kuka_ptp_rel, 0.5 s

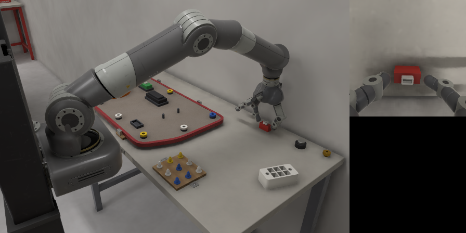R joints 15 59 23 62 -38 68 -108, 795 -23 901, 10 6 -99, -11 99 5, 54, tips 0 -40 176, 30 125 156, 0 37 178, -30 125 157. Torso joints 763. Base. Camera -54 -757 1516, 44 76 -48, 86 -51 -2

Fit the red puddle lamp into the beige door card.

PTP_REL {A1 -0.02, A2 0.44, A3 -0.06, A4 0.05, A5 0.05, A6 -0.58, A7 0.23}
GRIP(27.4)
SET_thumb({thumb_x 0.0, thumb_y 7.1, thumb_z -0.4})
SET_index({index_x 0.0, index_y -1.8, index_z 1.0})
SET_middle({middle_x 0.0, middle_y -11.6, middle_z -1.4})
